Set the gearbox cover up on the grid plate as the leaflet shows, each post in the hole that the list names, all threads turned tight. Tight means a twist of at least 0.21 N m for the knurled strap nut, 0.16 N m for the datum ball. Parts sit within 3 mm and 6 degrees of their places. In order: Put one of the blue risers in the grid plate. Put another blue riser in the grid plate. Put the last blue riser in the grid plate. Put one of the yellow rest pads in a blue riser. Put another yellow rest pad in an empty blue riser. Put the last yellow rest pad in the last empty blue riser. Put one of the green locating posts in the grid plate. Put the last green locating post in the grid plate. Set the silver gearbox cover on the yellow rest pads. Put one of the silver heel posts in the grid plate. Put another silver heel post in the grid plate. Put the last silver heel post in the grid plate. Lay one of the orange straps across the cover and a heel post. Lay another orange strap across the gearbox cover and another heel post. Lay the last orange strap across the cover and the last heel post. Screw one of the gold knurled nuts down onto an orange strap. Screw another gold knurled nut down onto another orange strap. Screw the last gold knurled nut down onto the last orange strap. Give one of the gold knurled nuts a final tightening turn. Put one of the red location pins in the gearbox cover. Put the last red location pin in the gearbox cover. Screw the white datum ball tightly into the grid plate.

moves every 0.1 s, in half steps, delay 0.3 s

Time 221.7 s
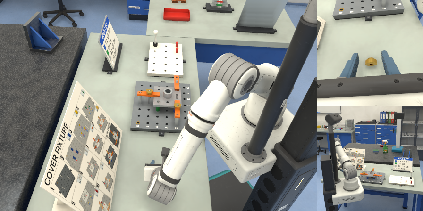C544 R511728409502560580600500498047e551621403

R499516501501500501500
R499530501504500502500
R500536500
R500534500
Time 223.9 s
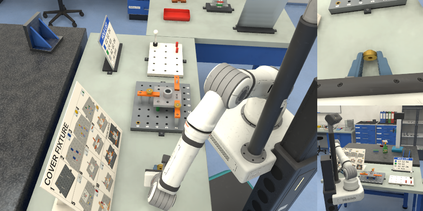C544 R511734409499561579600508495027e551622402

R500498500462540565500
R500500497459542562500
R499500499457544559500
R500500500454546556500
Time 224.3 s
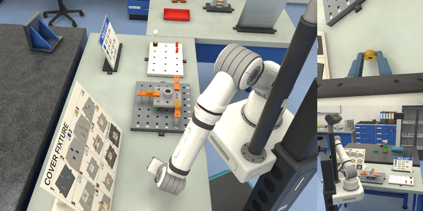C544 R511733409485574566581547465027e557611408

R500502500451548553500
R500502500450548549500
R500504497450544543500
R500504497452542539500
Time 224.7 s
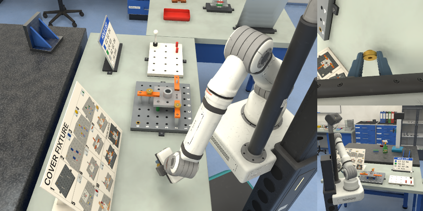C544 R511733409470583548539556427027e561603414

R500504500453542535500
R500504500455540531500
R500506500458532525500
R500508500467524520500
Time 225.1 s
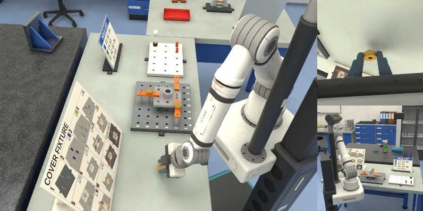C544 R511734409455584529497532405027e564599417

R500510500478516512500
R499510499
R500510500
R500504500
